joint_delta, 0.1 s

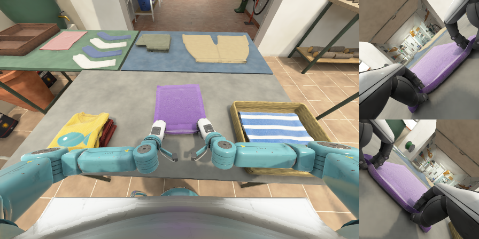R joints 49 39 -90 127 -16 -81 86, 428 -96 820, 35 5 -93, 93 13 35, 9, tips 15 32 124, 21 55 126, 4 58 125. L joints 44 33 -86 125 -20 -90 85, 419 80 820, 36 -1 -93, -93 3 -36, 9, tips 15 -34 125, 21 -58 126, 4 -56 126. Torso joints 287. Base. Head 0 56. Camera 147 0 1330, 56 0 -83, 0 -100 0

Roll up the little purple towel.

R488501478492433504527491t500505500i500495500m500495500 L488500482494445503515491t500495500i500506500m500507499 T501 B500500500 E500499
